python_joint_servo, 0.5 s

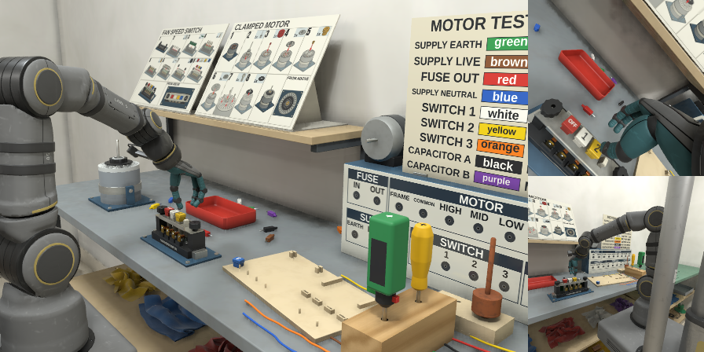R joints -13 -3 18 118 -30 36 51, 437 177 110, 0 0 -100, 100 0 0, 24, tips 13 21 104, 20 58 105, 6 58 105. Torso joints 413. Base. Camera -135 -810 442, 61 76 -23, 78 -63 0
arm.servo_j([-0.221, -0.058, 0.311, 2.058, -0.516, 0.629, 0.883])
arm.gripper.move(0.024)
arm.move_thumb(0.013, 0.021, 0.104)
arm.move_index(0.020, 0.058, 0.105)
arm.move_middle(0.006, 0.058, 0.105)
torso.move(0.413)
base.move(0.000, 0.000, 0.000)

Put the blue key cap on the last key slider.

arm.servo_j([-0.191, -0.151, -0.019, 2.199, -0.066, 0.449, 0.095])
arm.gripper.move(0.025)
